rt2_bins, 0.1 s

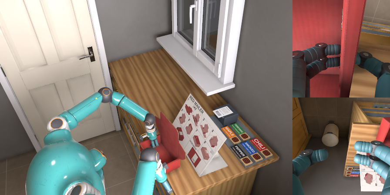R 362 -312 328, 25 0 -97, 1 100 1, 40, tips 0 -29 130, 12 28 131, -12 28 130. L 529 151 15, 1 0 -100, 1 100 0, 4, tips 0 14 129, 12 -7 130, -12 -7 131. Base. Camera 49 -917 1389, 31 70 -64, 88 -46 -8

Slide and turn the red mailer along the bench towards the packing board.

0 128 128 128 128 128 128 175 128 128 128 128 128 128 128 128 128 128 128 128 128 128 128 255 128 128 128 128 128 128 128 128 128 129 119 132
